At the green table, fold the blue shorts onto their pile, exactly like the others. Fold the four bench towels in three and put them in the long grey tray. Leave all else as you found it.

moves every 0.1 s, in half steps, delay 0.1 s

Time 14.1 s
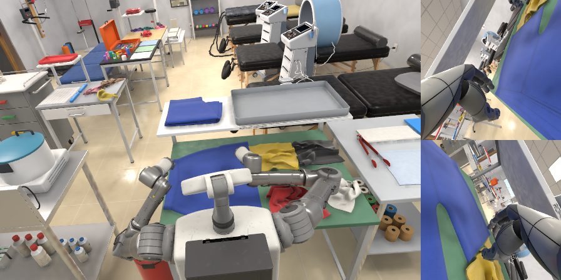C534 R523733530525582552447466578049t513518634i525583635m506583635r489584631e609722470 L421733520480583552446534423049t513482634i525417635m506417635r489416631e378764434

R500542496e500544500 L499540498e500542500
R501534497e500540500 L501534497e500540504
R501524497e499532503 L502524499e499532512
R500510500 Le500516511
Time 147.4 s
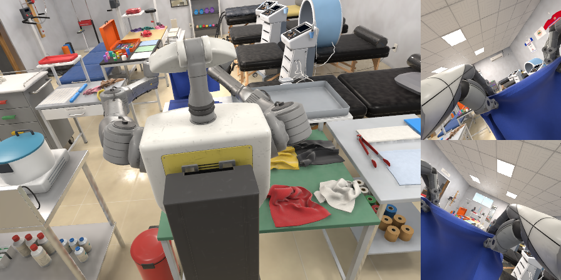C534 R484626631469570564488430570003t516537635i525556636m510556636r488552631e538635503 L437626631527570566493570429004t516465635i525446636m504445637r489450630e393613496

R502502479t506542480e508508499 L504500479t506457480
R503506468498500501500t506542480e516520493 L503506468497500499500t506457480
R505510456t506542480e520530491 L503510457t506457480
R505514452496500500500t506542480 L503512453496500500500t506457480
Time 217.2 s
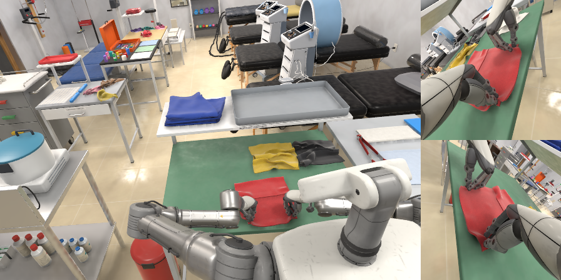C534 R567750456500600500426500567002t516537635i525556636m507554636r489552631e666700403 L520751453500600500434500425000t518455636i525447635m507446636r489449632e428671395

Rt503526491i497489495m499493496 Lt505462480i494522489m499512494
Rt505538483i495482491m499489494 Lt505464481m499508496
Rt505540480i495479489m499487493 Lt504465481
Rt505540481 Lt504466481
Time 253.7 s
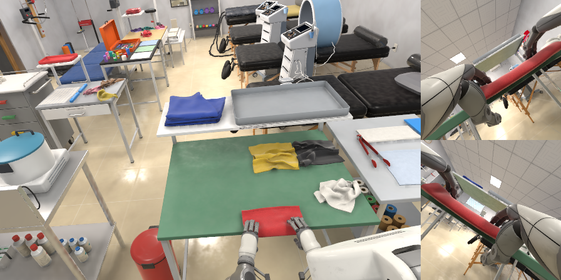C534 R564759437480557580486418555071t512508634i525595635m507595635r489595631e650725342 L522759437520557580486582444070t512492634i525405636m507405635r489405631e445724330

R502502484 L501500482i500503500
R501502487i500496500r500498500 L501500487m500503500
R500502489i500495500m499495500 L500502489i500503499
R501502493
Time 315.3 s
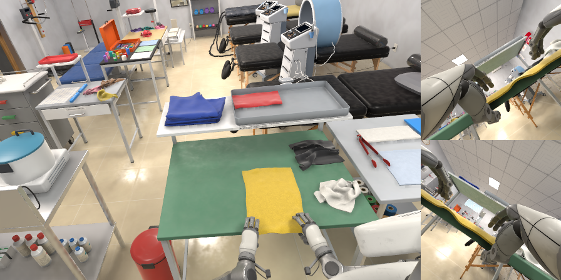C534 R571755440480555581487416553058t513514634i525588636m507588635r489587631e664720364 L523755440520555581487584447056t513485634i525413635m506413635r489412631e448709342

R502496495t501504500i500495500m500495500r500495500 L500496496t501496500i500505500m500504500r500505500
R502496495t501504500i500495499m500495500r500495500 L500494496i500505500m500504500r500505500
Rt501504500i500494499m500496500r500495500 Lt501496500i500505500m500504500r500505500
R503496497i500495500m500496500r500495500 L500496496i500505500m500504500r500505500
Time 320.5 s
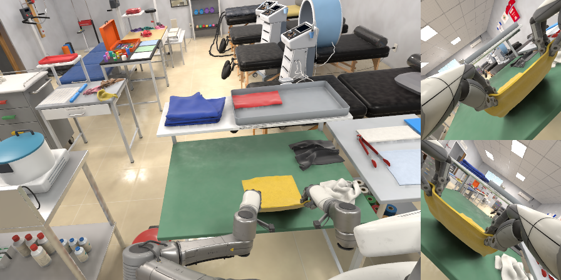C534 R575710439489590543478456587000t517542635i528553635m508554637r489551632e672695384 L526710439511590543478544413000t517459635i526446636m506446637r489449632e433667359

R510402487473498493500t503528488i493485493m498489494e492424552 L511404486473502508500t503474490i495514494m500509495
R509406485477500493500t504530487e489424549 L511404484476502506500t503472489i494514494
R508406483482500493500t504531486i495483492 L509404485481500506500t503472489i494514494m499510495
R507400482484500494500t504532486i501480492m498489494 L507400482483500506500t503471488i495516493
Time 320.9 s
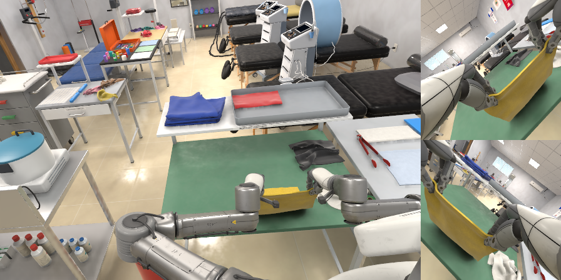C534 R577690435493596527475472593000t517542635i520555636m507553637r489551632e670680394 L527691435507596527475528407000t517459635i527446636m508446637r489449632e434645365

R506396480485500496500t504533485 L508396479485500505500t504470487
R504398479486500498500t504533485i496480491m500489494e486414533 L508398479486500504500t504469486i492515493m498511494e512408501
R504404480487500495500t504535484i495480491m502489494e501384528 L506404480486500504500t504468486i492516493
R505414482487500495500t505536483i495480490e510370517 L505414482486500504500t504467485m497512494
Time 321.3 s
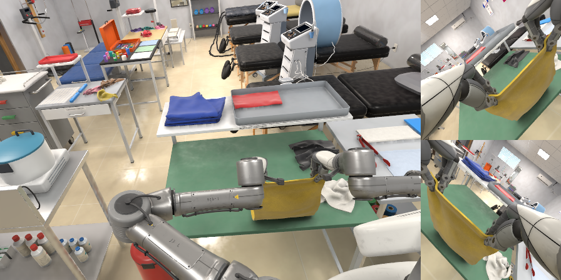C534 R578670431495598517474482595000t517542635i526554636m506552636r489551631e668660401 L529670431505598517474518405000t517458635i527447635m508446637r489449632e436626364

R504432485488500497500t505536482i494479490m500488493e518386505 L504432485486500504500t504466485i493518492
R503458492488500499500t505537482e512422501 L503458492488500503500t504465483m499513493
R504484498490500498500t505537481i494477489e508460499 L503484497490500502500t504465483i493519491
R502506505t505538480e506492499 L501506506t505464482i494521490
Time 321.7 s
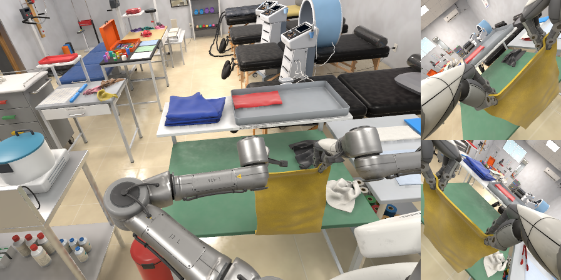C534 R578660429498600509474491596000t517543635i525554636m502552636r489549631e670642402 L529660429503600509474509404000t517457635i525446636m508447636r489449632e438618364

R502522510t505538480e505512498 L500522509t505464481m497512493
R500528511t505538481 L500528509t505463481i493522489
R501526508t505538481 L501524506t505462480m497513493
R502516504t505538480 Lt505462480
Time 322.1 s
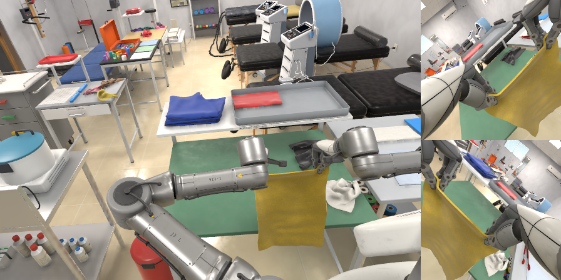C534 R578665431498600508474491596000t517543635i525554636m502552636r489549631e671645401 L529665431503600508474508404000t517457635i526446636m507446636r489449632e439621366

Rt505538480 Lt505462480
Rt505538480 Lt505462480
Rt505538480 Lt505462480
Rt505538480 Lt505462480
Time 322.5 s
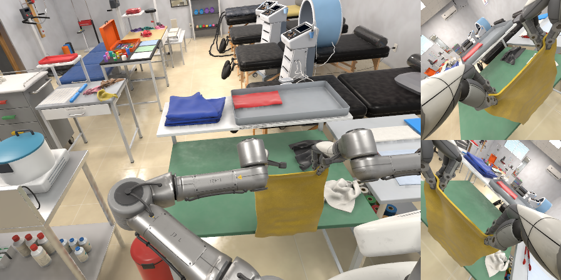C534 R578666431498600509474491596000t517543635i525554636m502552636r489549631e671646401 L529666431503600508474509404000t517457635i527446636m505446636r489449632e439621366

Rt505538480 Lt505462480
Rt505538480 Lt505462480
Rt505538480 Lt505462480
Rt505538480 Lt505462480
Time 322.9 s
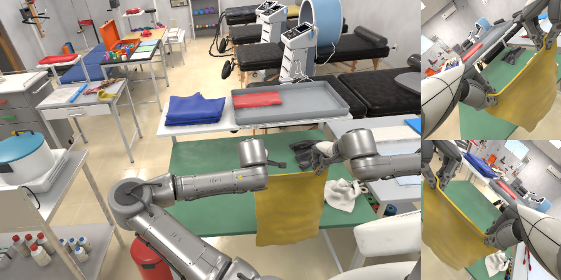C534 R578666432498600509474491596000t517543635i525554636m502552636r489549631e671646401 L529666431503600508474509404000t517457635i527446636m505446636r489449632e439621366

Rt505538480 Lt505462480
Rt505538480 Lt505462480
Rt505537480 Lt505462480
Rt505537480 Lt505462480
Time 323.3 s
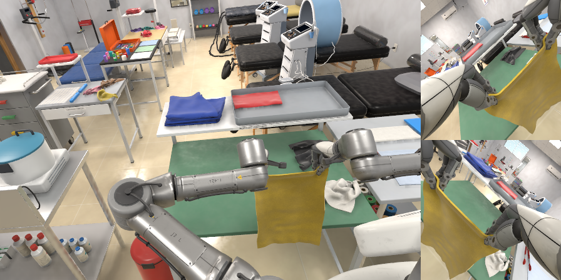C534 R578666432498600509474491596000t517543635i525554636m502552636r489549631e671646401 L529666431503600508474509404000t517457635i527446636m505446636r489449632e439621366

Rt505537480 Lt505462480
Rt505537481 Lt505462480
Rt505538481 Lt505462480
Rt505538481 Lt505462480
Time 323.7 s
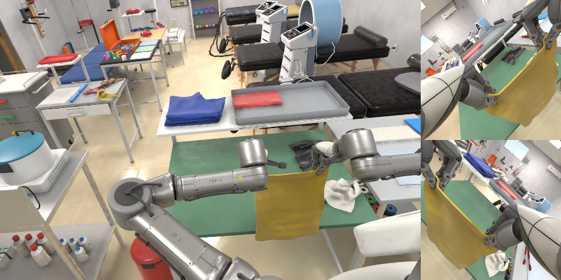C534 R578666432498600509474491596000t517543635i525554636m502552636r489549631e671646401 L529666431503600508474509404000t517457635i527446636m505446636r489449632e439621366

Rt505538481 Lt505462480
Rt505538480 Lt505462480
Rt505537480 Lt505462480
Rt505537480 Lt505462480
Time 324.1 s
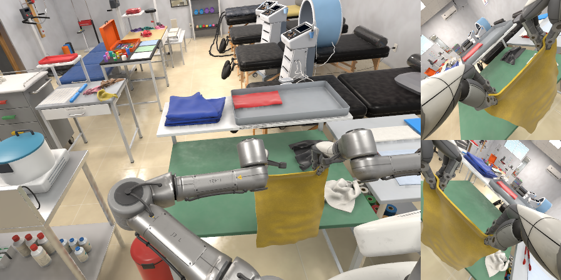C534 R578666432498600509474491596000t517543635i525554636m502552636r489549631e671646401 L529666431503600508474509404000t517457635i527446636m505446636r489449632e439621366

Rt505537480 Lt505462480
Rt505537481 Lt505462480
Rt505537481 Lt505462480
Rt505537481 Lt505462480
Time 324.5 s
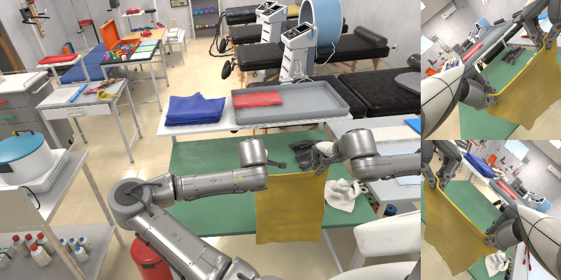C534 R578666432498600509474491596000t517543635i525554636m502552636r489549631e671646401 L529666431503600508474509404000t517457635i527446636m505446636r489449632e439621366

Rt505538481 Lt505462480
Rt505538481 Lt505462480
Rt505537481 Lt505462480
Rt505537480 Lt505462480
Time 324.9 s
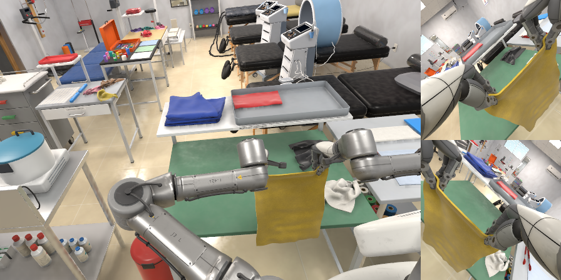C534 R578666432498600509474491596000t517543635i525554636m502552636r489549631e671646401 L529666431503600508474509404000t517457635i527446636m505446636r489449632e439621366

Rt505537480 Lt505462480
Rt505537481 Lt505462480
Rt505537481 Lt505462480
Rt505537481 Lt505462480
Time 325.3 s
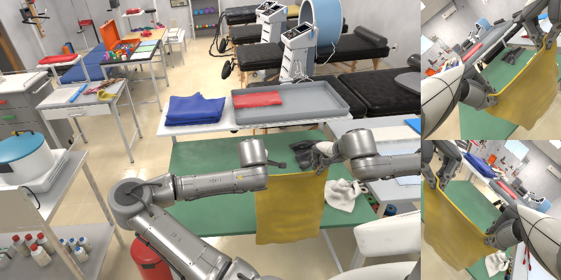C534 R578666432498600509474491596000t517543635i525554636m502552636r489549631e671646401 L529666431503600508474509404000t517457635i527446636m505446636r489449632e439621366

Rt505537481 Lt505462480
Rt505537481 Lt505462480
Rt505537481 Lt505462480
Rt505537481 Lt505462480
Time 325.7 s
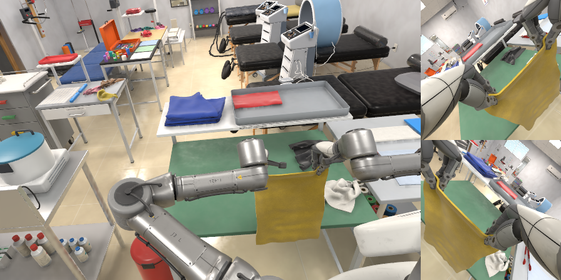C534 R578666432498600509474491596000t517543635i525554636m502552636r489549631e671646401 L529666431503600508474509404000t517457635i527446636m505446636r489449632e439621366

Rt505537481 Lt505462480
Rt505537481 Lt505462480
Rt505537481 Lt505462480
R502500504t505537481 L500500504t505462480
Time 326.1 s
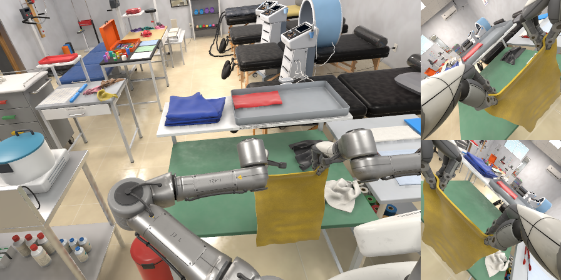C534 R578666432498600509474491596000t517543635i525554636m502552636r489549631e671646401 L529666431503600508474509404000t517457635i527446636m505446636r489449632e439621366

R502500514t505537481 L499502513t505462480
R501504528t505537481 L500504529503500501500t505462480
R501508541503502501500t505537481 L499508542t505462480
R500514550t505537481 L498512549502498499500t505462480
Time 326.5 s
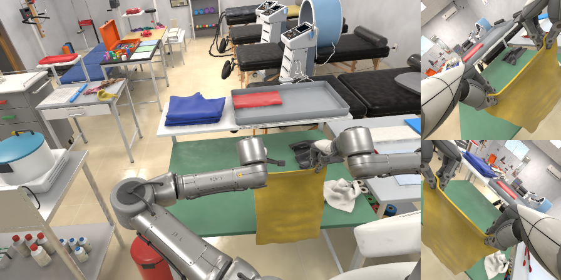C534 R578667437498600509475491596000t517543635i525554636m502552636r489549631e671647401 L529667437502600509474509404000t517457635i527446636m505446636r489449632e440623368

R499516551503502501500t505537481 L497516552504498498500t505462480
R499518551t505537481 L499518551t505462480
R499520551505502502500t505537481 L498520549504498500500t505462480
R501522552t505537481 L499522551504498500500t505462480e518522525
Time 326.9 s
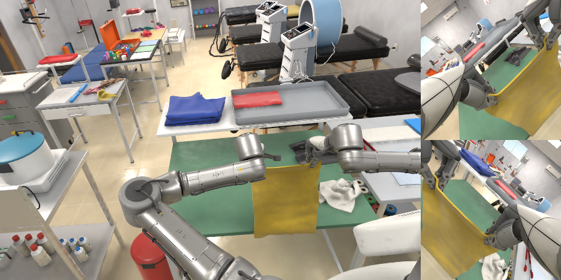C534 R577671449498599510476489596000t517543635i525554636m502552636r489549631e669650402 L528671449503599511475511404000t517457635i527446636m505446636r489449632e443627373

R500524550507502501500t505537481 L499524551506498499500t505462480e517524523
R499530551508502503500t505537481 L499528551508498499500t505462480e513528520
R499536551508502503500t505537481 L497536552508496499500t505462480
R499540551508502503500t505537481 L497540552508496499500t505462480
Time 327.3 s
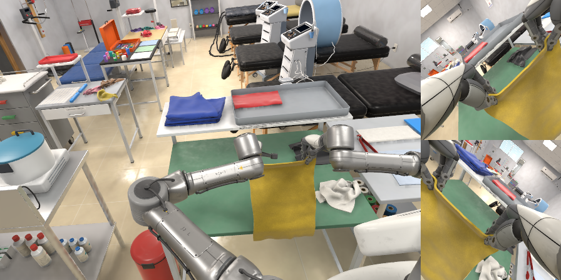C534 R577678460497599514477485596000t517543635i525554636m502552636r489549631e667655402 L528677460503599514477515404000t517457635i527446636m505446636r489449632e446632377

R500542550510502502500t505537481 L497542552510498498500t505462480
R500546550510502502500t505537481 L499544551510498498500t505462480
R500544550510502502500t505537481e487530499 L499546551508498499500t505462480
R500546550510504502500t505537481e485528500 L498544549510496498500t505462480
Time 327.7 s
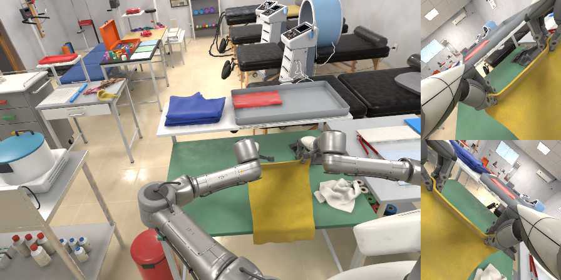C534 R577687472496598520479480596000t517543635i525554636m502552636r489549631e665661402 L527687472504598520479520404000t517457635i527446636m505446636r489449632e450641381

R500544548511504504500t505537481 L497546547512496497500t505462480
R500544548512502503500t505537481 L497546547512498497500t505462480
R500546548514502502500t505537481 L497546547513498499500t505462480
R499548547514502502500t505537481 L499546547514496498500t505462480e527552516
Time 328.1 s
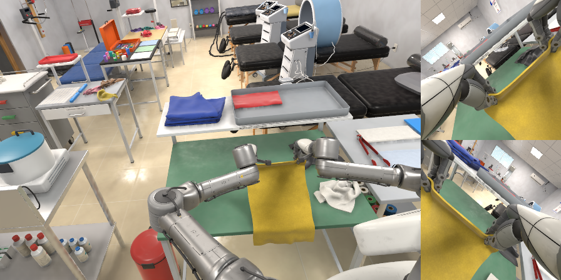C534 R576697483495596527481473594000t517543635i525554636m502552636r489549631e661668402 L527697483505596527481527406000t517457635i527446636m505446637r489449632e453651384

R499548547512502503500t505537481 L499546547514496498500t505462480
R501546546512502503500t505537481 L499546547512498497500t505462480
R500544544512504503500t505537481 L497546543512498497500t505462480
R499544542512504503500t505537481 L499542542513498499500t505462480
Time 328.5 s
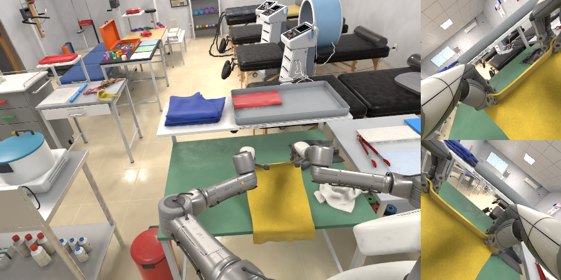C534 R576707494494594534483465592000t517543635i525554636m502552636r489549631e656675401 L527707493506594534483535408000t517457635i527446636m505446637r489449632e459661386

R498540540512502503500t505537481e469528499 L498540540513496499500t505462480
R500538539510502502500t505537481 L498540540510496498500t505462480
R500538539510502502500t505537481 L500538539510498498500t505462480
R499538538510502502500t505537481 L499536538510498498500t505462480
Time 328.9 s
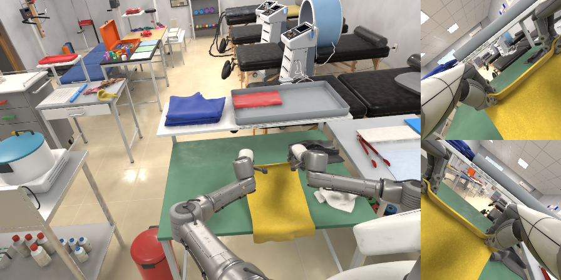C534 R575715503494591540485459590000t517543635i525554636m502552636r489549631e650680401 L526715503507591541485541410000t517457635i527446636m505446637r489449632e466671388

R499538538510504502500t505537481 L499536538510496498500t505462480
R499532531510504502500t505537481 L499532531508496499500t505462480
R499524522t505537481 L500524524506498499500t505462480
R500514511505500502500t505537481 L499514513504498500500t505462480
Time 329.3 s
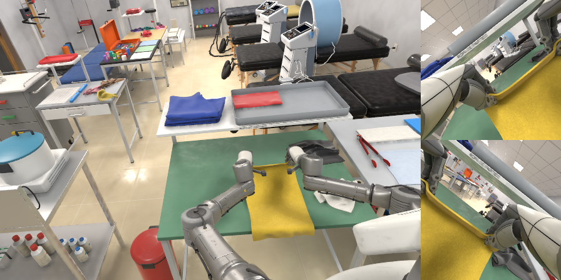C534 R575722510494589545488454588000t517543635i525554636m502552636r489549631e643685400 L526722510507589545487546412000t517457635i527446636m505446637r489449632e473679389

R502504504t505537481 Lt505462480
Rt505537481 Lt505462480
Rt505537481 Lt505462480
Rt505537481 L501498497t505462480
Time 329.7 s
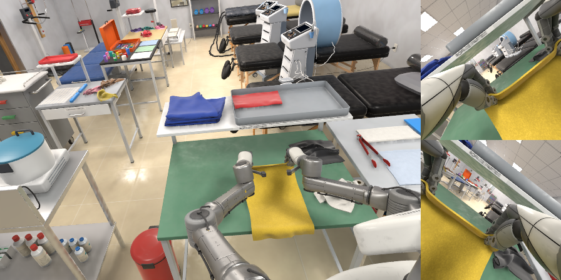C534 R575723511493588546488453587000t517543635i525554636m502552636r489549631e642686400 L526723511507589546488546412000t517457635i527446636m505446637r489449632e475680389

Rt505537481 Lt505462480
Rt505537481 Lt505462480
Rt505537481 Lt505462480
Rt505537481 Lt505462480
Rt505537481 Lt505462480
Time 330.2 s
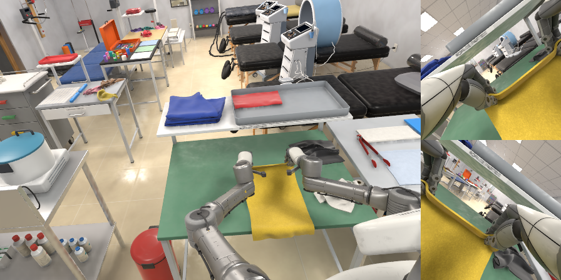C534 R575723511493588546488453587000t517543635i525554636m502552636r489549631e642686400 L526723511507589546488546412000t517457635i527446636m505446637r489449632e475680389

Rt505537481 Lt505462480
Rt505537481 Lt505462480
Rt505537481 Lt505462480
Rt505537481 Lt505462480
R501496502t505537481 L501498502502500499500t505462480
R501496506t505537481 L501498506t505462480
R501498513502500499500t505537481 L499498512503500501500t505462480
R500498515504500500500t505537481 L498498516504500500500t505462480
R501498517t505537481 L500498520t505462480
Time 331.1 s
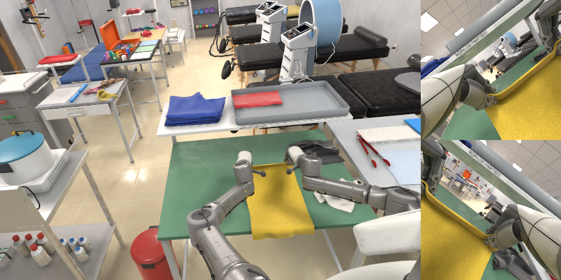C534 R575723514494588547487453587000t517543635i525554636m502552636r489549631e639685401 L526723513507588547488548413000t517457635i527446636m505446637r489449632e477681390

R501498517504500500500t505537481 L499498518504500500500t505462480
R500496515t505537481 L502496514t505462480
R501496508t505537481 L500498509t505462480
R502496504t505537481 Lt505462480
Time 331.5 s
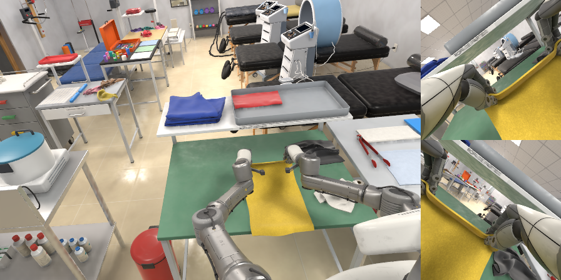C534 R575723518493587549487451586000t517543635i525554636m502552636r489549631e636685401 L526723518507587549488550414000t517457635i527446636m505446637r489449632e482681392

Rt505537481 Lt505462480
Rt505537481 Lt505462480
Rt505537481 Lt505462480
Rt505537481 Lt505462480
Rt505537481 Lt505462480
Rt505537481 Lt505462480
R502496495t505537481 Lt505462480
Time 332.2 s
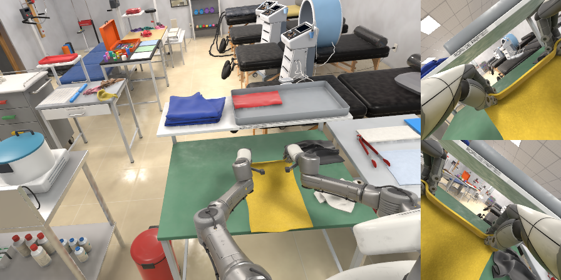C534 R575723518493587549488451586000t517543635i525554636m502552636r489549631e636685401 L526723518507587549488550414000t517457635i527446636m505446637r489449632e482682392

Rt505537481 Lt505462480
Rt505537481 Lt505462480
R501498497t505537481 Lt505462480
Rt505537481 Lt505462480
R500498491t505537481 L501498493t505462480
R503500481t505537481e508504499 L501502482t505462480e495502498
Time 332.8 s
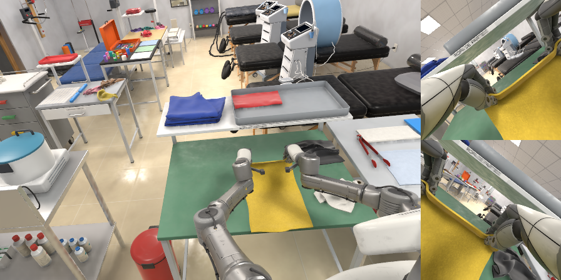C534 R575723518493587549488451586000t517543635i525554636m502552636r489549631e636685401 L526723518507587549488550414000t517457635i527446636m505446637r489449632e481682391

R504506470t505537481e519510494 L502506471t505462480e484508489
R504512461t505537481e524518489 L504510459t505462480e477516484
R504518455t505537481e526524484 L504514455t505462480e477522477
R504518455503500501500t505537481e523526483 L503520453502500499500t505462480e479526477
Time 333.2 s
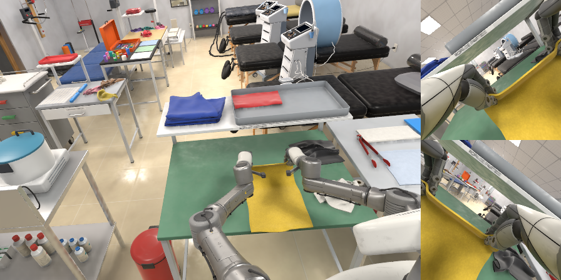C534 R575725511493587549488450586000t517543635i525554636m502552636r489549631e643689399 L526725512507587549488550414000t517457635i527446636m505446637r489449632e475685388

R503522453t505537481e520526482 L502522455t505462480e482530475
R502526455503500501500t505537481e516528482 L503524457502500499500t505462480e487534475
R503528457t505537481 L503528457504500498500t505462480e489534474
R501530458503500501500t505537481 L501530458t505462480e490536472
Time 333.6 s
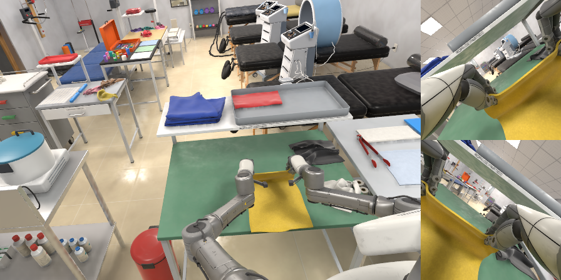C534 R576731502493586551488449585000t517543635i525554636m502552636r489549631e648695394 L527731502507586551488551415000t517457635i527446636m505446637r489449632e470691381

R502528460504500500500t505537481 L501528458502502499500t505462480e493536470
R502528460t505537481 L501528458503502501500t505462480e494534472
R502530460503500501500t505537481 L502528460504500500500t505462480e496534471
R501530458503500501500t505537481 L502532460t505462480e496534471
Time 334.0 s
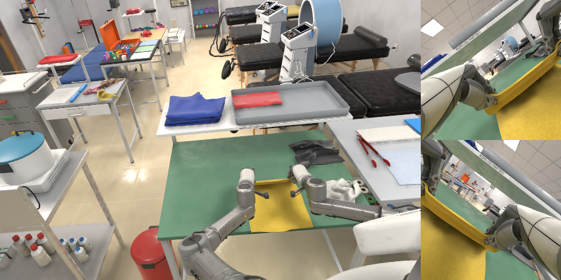C534 R576737494493585553488447584000t517543635i525554636m502552636r489549631e651701389 L527737494507585553488553416000t517457635i527446636m505446637r489449632e467698375

R502530460503500501500t505537481 L500532461504500498500t505462480e498534470
R500532461t505537481 L500530461t505462480
R500528465503500501500t505537481 L502528464502500499500t505462480
R501520473t505537480 L501522473503500501500t505462480
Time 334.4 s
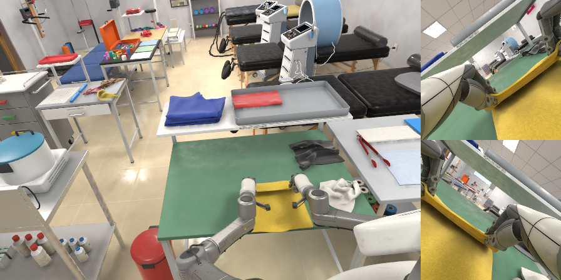C534 R576744486492584554489445583000t517543635i525554636m502552636r489549631e653707384 L526744486508584554488555417000t517457635i527446636m505446637r489449632e466705368

R501514482502500499500t505537481 L502512484t505462480
Rt505537481 L500504491t505462480
R501500497t505537481 Lt505462480
Rt505537481 Lt505462480
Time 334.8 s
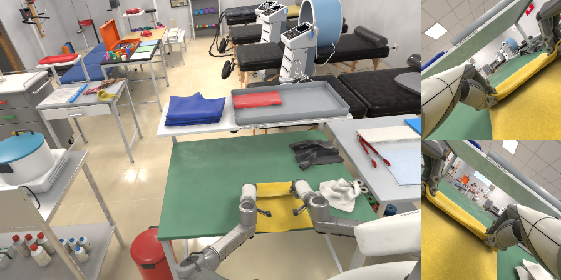C534 R576746483493583555488444582000t517543635i525554636m502552636r489549631e653708382 L527746483508583555488556418000t517457635i527446636m505446637r489449632e466707366

Rt505537481 Lt505462480
Rt505537481 Lt505462480
R503498497t505537481 Lt505462480
R504498494t505537481 L502498495t505462480
R505498491t505537481 L505498491t505462480
R507498490t505537481 L507498490t505462480
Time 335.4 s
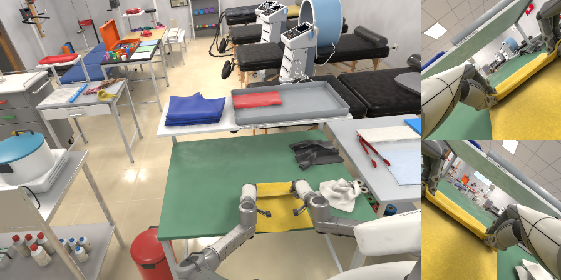C534 R576746482492583555488444582000t517543635i525554636m502552636r489549631e654709382 L527746483508583555488556418000t517457635i527446636m505446637r489449632e466707365

R507498490t505537481 L505498491t505462480
Rt505537481 L504498494t505462480
Rt505537481 Lt505462480
Rt505537480 Lt505462480
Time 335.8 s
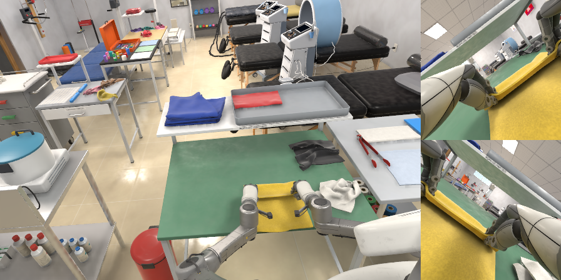C534 R577746481492583555488444582000t517543635i525554636m502552636r489549631e655709381 L528747481508583555488556418000t517457635i527446636m505446637r489449632e466707365

Rt505537480 Lt505462480
Rt505537481 Lt505462480
Rt505537481 Lt505462480
Rt505537481 L499496498t505462480
Rt505537481 Lt505462480
Rt505537481 Lt505462480
Rt505537481 L502496499t505462480
Rt505537481 Lt505462480
Rt505537481 Lt505462480
